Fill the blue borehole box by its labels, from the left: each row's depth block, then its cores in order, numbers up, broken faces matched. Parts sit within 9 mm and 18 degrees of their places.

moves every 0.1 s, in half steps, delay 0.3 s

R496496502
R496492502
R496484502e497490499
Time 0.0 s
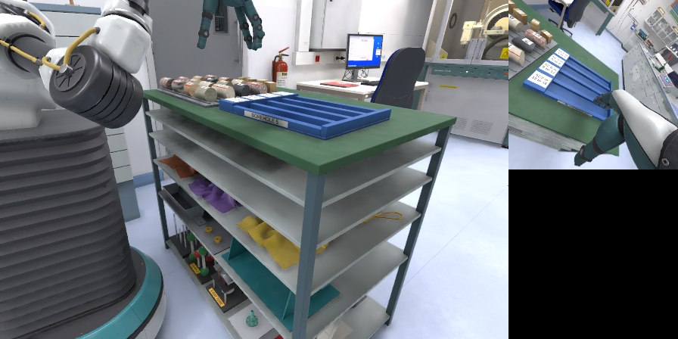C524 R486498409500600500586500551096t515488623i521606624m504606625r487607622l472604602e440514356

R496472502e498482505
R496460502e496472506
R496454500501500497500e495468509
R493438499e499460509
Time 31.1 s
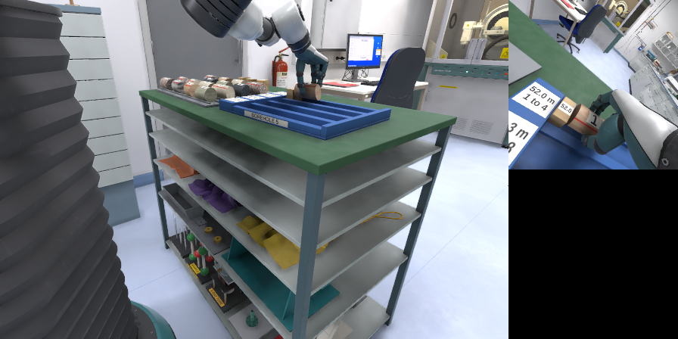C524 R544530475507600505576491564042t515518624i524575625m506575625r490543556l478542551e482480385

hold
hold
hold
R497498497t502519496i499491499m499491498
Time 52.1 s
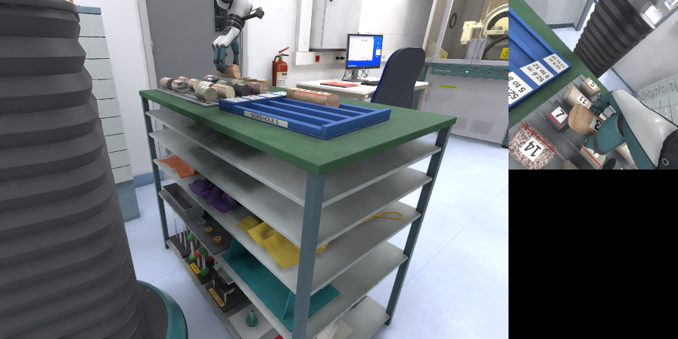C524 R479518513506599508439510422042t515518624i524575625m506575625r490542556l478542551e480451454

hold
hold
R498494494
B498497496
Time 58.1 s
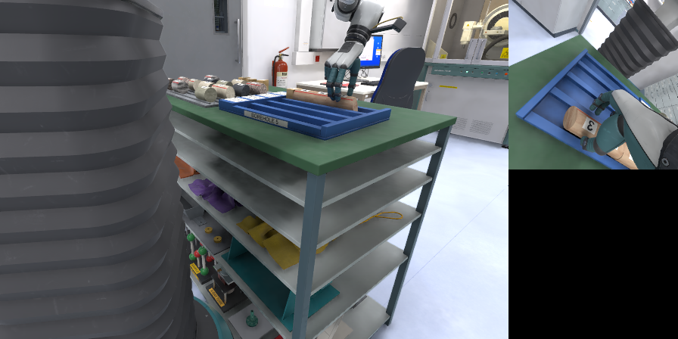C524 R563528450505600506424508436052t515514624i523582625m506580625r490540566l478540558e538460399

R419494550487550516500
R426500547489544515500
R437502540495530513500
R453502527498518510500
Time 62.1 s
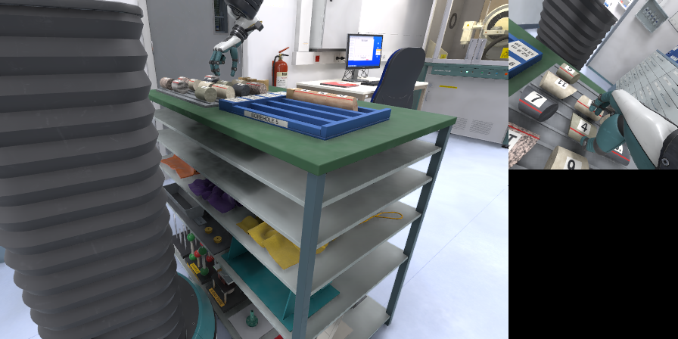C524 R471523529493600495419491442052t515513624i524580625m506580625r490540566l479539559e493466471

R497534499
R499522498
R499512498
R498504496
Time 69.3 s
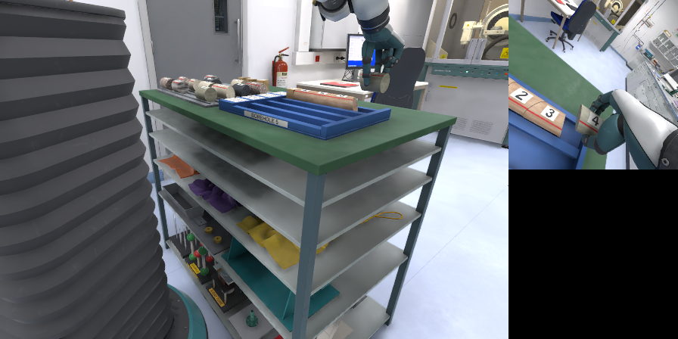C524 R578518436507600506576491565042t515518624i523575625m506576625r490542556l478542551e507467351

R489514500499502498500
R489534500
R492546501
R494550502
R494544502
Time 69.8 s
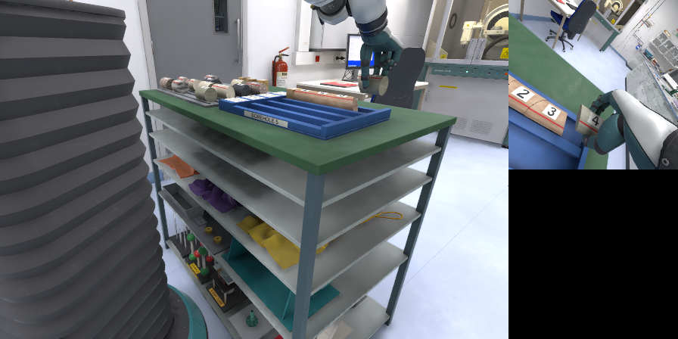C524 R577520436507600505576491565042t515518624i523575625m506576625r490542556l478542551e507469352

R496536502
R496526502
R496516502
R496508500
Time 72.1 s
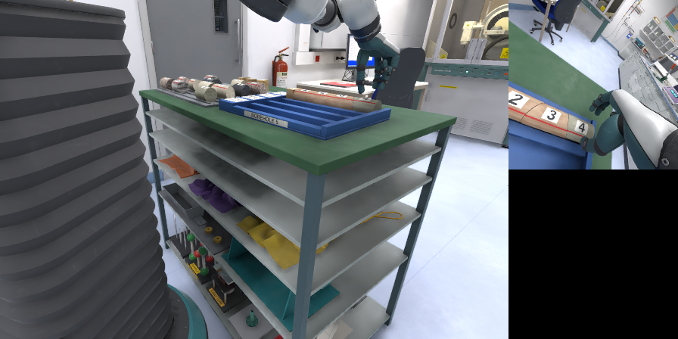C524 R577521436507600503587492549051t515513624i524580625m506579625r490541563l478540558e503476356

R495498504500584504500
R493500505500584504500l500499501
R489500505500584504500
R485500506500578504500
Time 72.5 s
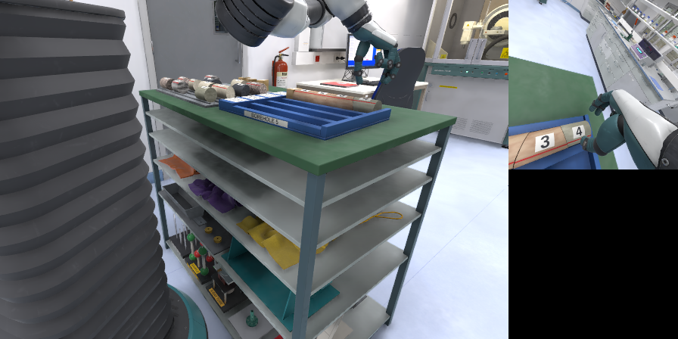C524 R578518437504600501600496497050t515514624i524580625m506579625r490541565l479540559e499483374

R483500507501570502500
R485500506501554502500
R488498503501538502500
R491498499498522501500
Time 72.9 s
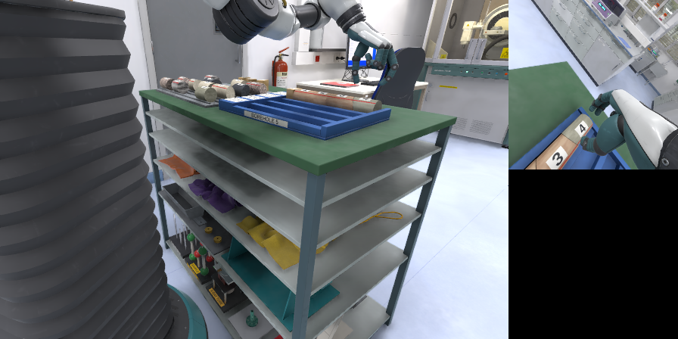C524 R576519438501600500584499446050t515514624i524580625m506579625r490541566l478539560e495483395

hold
R495496498500502500500
hold
R497496499
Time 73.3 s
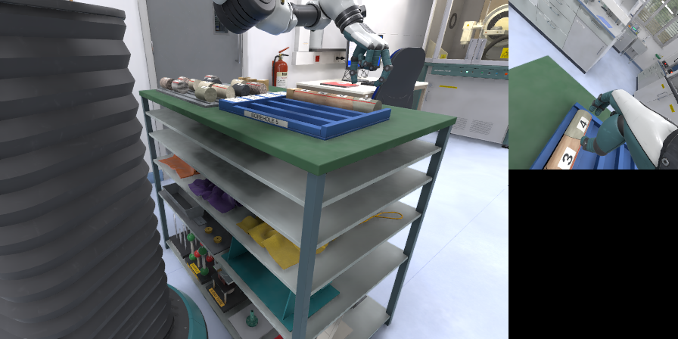C524 R575519439500600500569500428050t515514624i524580625m506579625r490541566l478539560e494478405

hold
hold
hold
B504505502
B510512507
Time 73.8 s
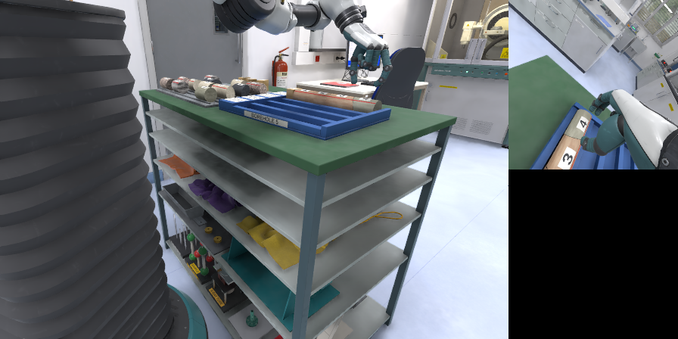C524 R575519439500600500569500428050t515514624i524580625m506579625r490541566l478539560e494478406

B518522512
B524530516
B531539520
B535545524
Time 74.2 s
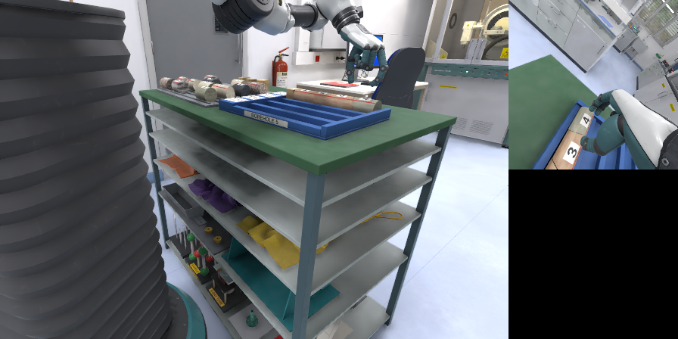C524 R572519443500600501570500428050t515514624i524580625m506579625r490541566l478539560e492478409

B539549527
B541552528
B542553528
B541553528
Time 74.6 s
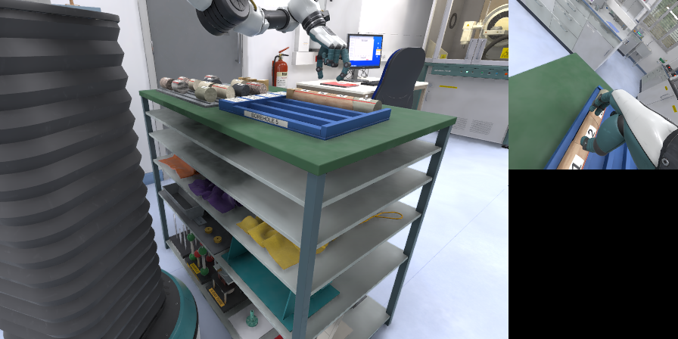C524 R556519474500600500574500433050t515514624i524580625m506579625r490541566l478539560e480478431

B540551528
B537547525
R498496494 B533541522
B528535519
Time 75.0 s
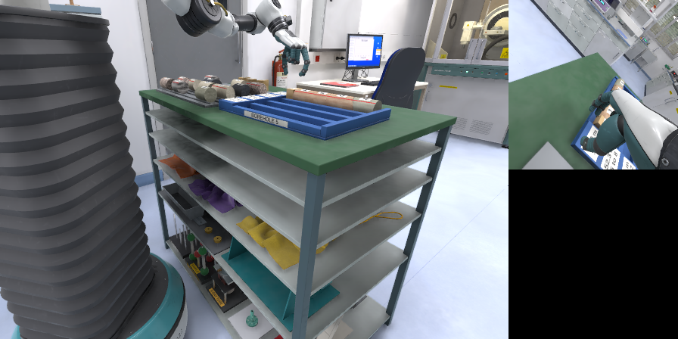C524 R532519511500600500580500439050t515514624i524580625m506579625r490541566l478539560e460478462

B521527515
B515519510
B508510505
hold
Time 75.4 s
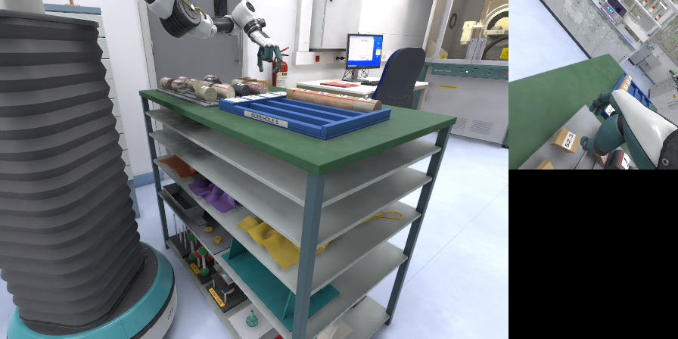C524 R512519538500600500583500445050t515514624i524580625m506579625r490541566l478539560e443478485

hold
hold
hold
hold
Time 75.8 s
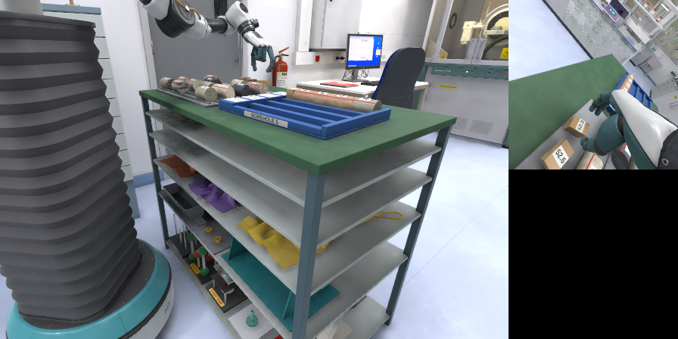C524 R508519543500600500584500446050t515514624i524580625m506579625r490541566l478539560e437478492

hold
hold
hold
hold
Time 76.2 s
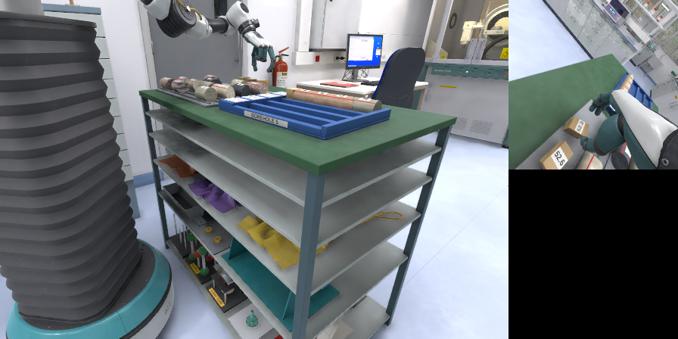C524 R508519543500600500584500446050t515514624i524580625m506579625r490541566l478539560e437478492

R499508498t500505500i500495500m500495500
R500520500
R501534502t500505500i500495500m500496500
R501540502t500503500i500498500l501500499
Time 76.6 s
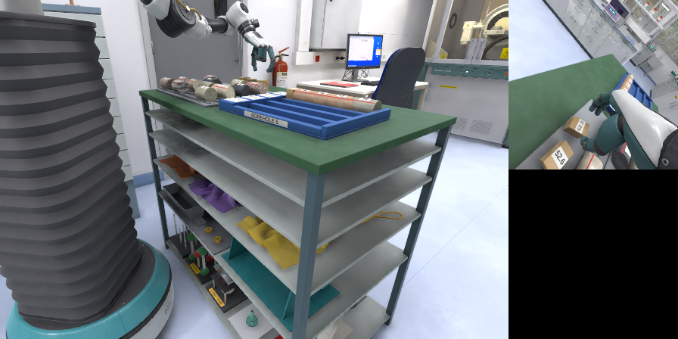C524 R508519543500600500584500446050t515514624i524579625m506579625r490541566l478539560e437478492

R500540500t500509499i500495499m500495499r500500498l501501498
R499534498t500501500i500498500m500498500r500499500l500501500
R498522496t500498500i500501500m500501500r500500501l500500501
R497512497
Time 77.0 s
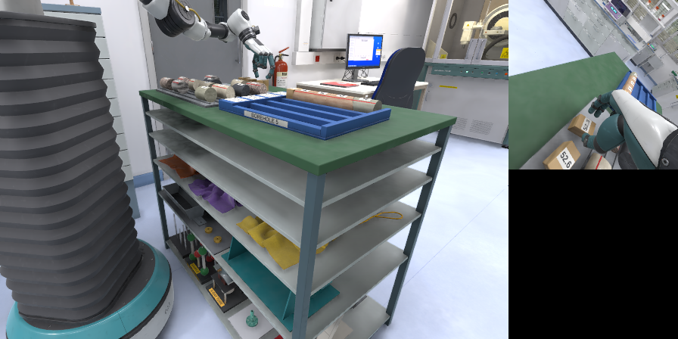C524 R509527544500600500584500446039t515520624i524574625m506574625r490541566l479539559e436478494

R497504497
hold
hold
hold
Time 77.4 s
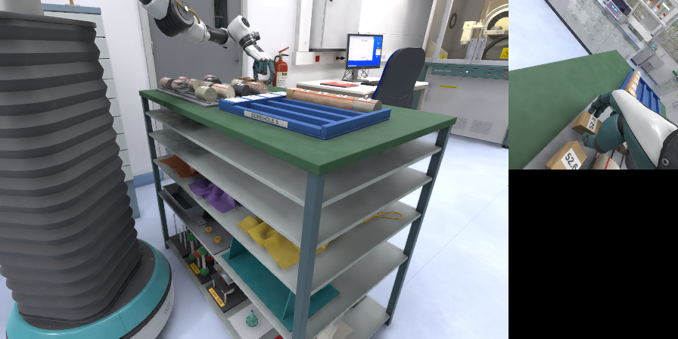C524 R509531544500600500584500446038t515520624i524573625m506574625r490540566l479539560e435477495

hold
hold
R497494497
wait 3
Rt500504500i500495500m500495500
hold
Rt500504500i500495500m500495500
Rt500504500i500495500m500495500
Ri500495500m500495500
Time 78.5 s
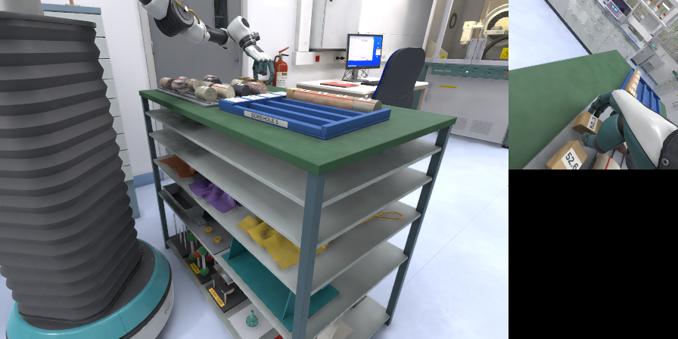C524 R509532544500600500584500446034t515522624i524571625m506571625r490540566l479539560e435478495

Rt500498500i500499500m500498500
Rt501512497i499495498m500495497r500500499l500500499
Rt502526492i498489496m500490495r500500497l500500497
Rt504535487i498484495m500485494l501500497
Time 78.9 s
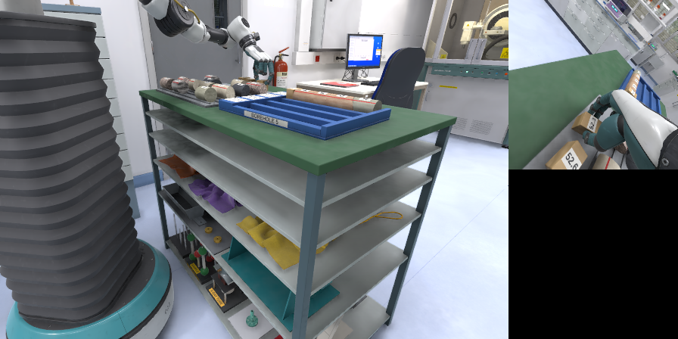C524 R509532544500600500584500446027t515524624i524566626m506566626r490540566l479539560e435478495

R497494497r500500497
R497490497t503533487i498483494m499484493r500500497l501501497
R497480497i498483494
R498462496r500500497l500500498
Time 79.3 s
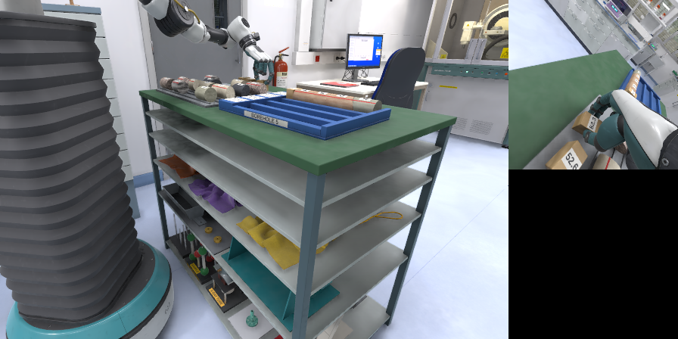C524 R509532544500600500584500446024t515527624i523566625m507566625r490540563l479539557e435478495

R498442496m499484493r500501497l500500498
R499428487
R500424470500502500500r500501497l500501498
R504438453500506500500
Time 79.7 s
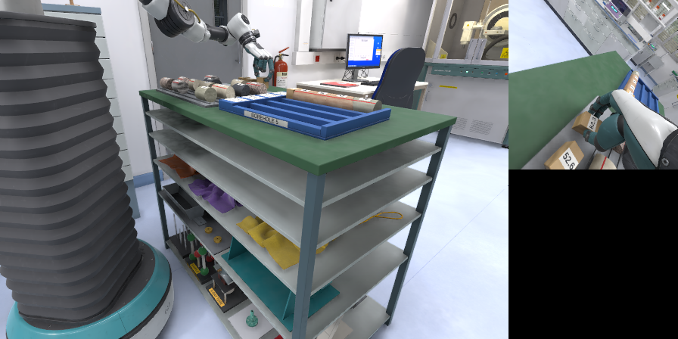C524 R509528544500600500584500446024t515527624i524566625m507566625r490540560l479540554e435478494

R506462443500506500500
R505484450500506500500t504533487r500501499l500501499
R501496462
R500498478
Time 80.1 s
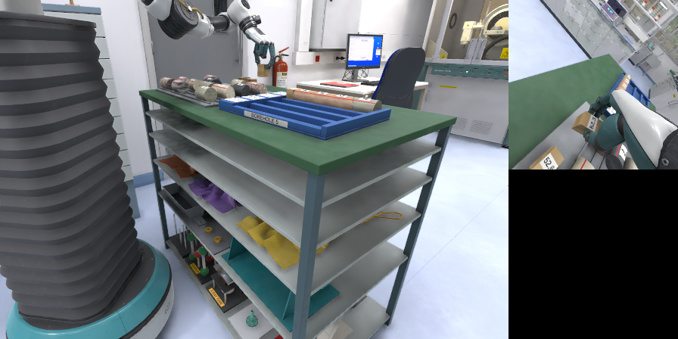C524 R510515538500600500583500444024t515527624i524566625m507566625r490541557l478541552e440479488

hold
R498496496498500501500
R497496499
hold
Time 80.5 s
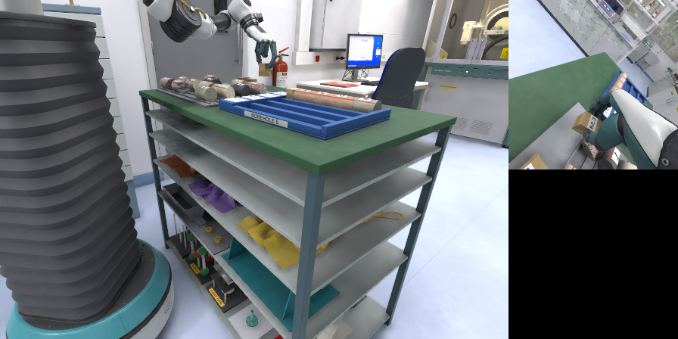C524 R511515531500600500582500442024t515527624i524566625m507566625r490542556l478542551e443481480

hold
hold
B498500495
B492501482
B484502463
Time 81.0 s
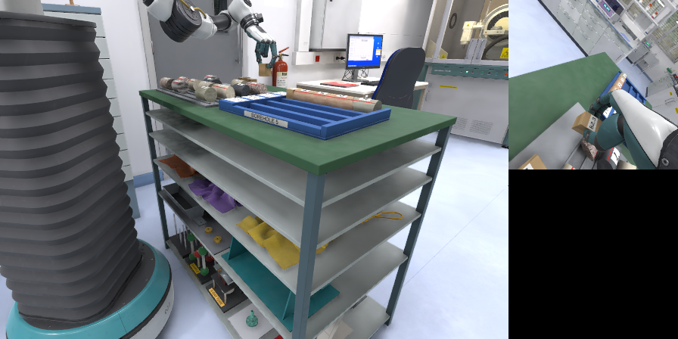C524 R511515531500600500582500442024t515527624i524566625m507566625r490542556l478542551e444481480

B477502448
B473503441
B473503442
B478502451
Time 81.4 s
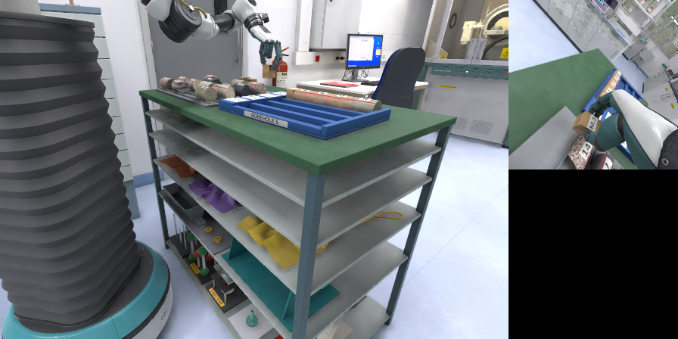C524 R515516516500600499577499436024t515527624i524566625m507566625r490542556l478542551e444481472

B486501467
hold
hold
hold
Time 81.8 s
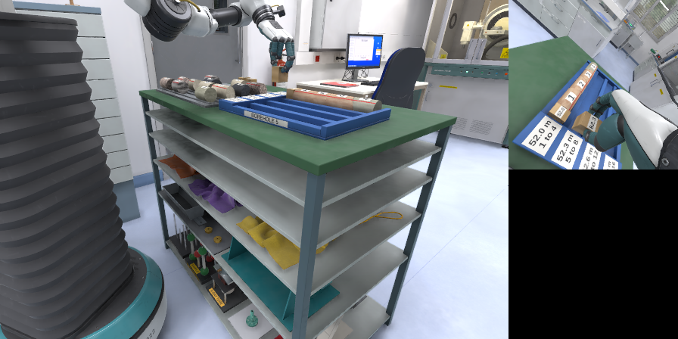C524 R521514476500600500566500425024t515527624i524566625m507566625r490542556l478542551e444481444

hold
hold
hold
hold
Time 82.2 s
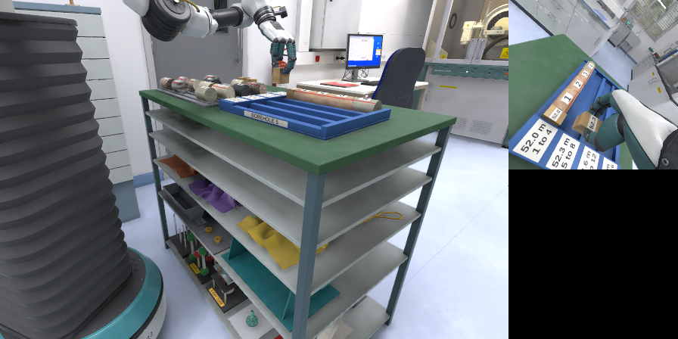C524 R521515476500600499566500425024t515527624i524566625m507566625r490542556l478542551e444481442

hold
hold
R497506499
R498518496500502500500
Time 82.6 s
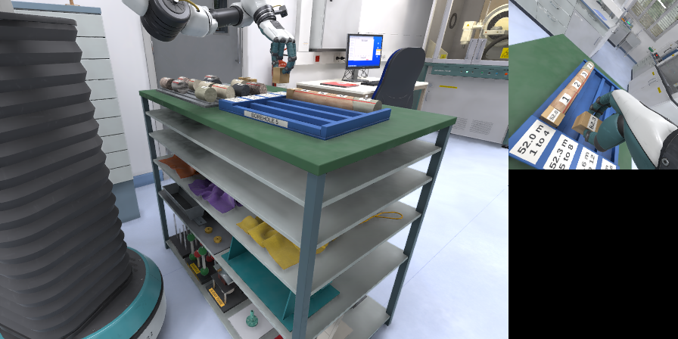C524 R521515474500600500566500424024t515527624i524566625m507566625r490542556l478542551e444481441

R498538494
R498548496
R497554497
R496548502
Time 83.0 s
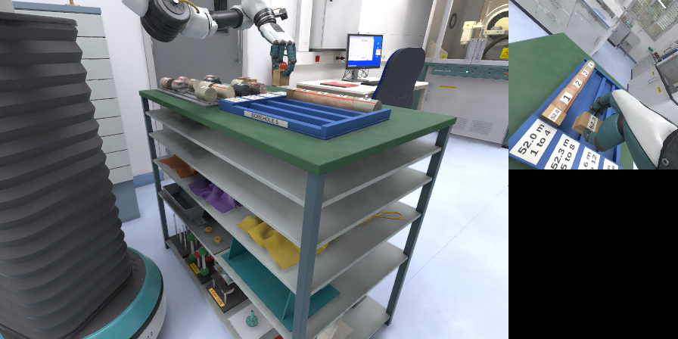C524 R521518474500600499565500424024t515527624i524566625m507566625r490542556l478542551e444481441

R493538503t505533486r499501500
R492528506
R493518503
R496510502
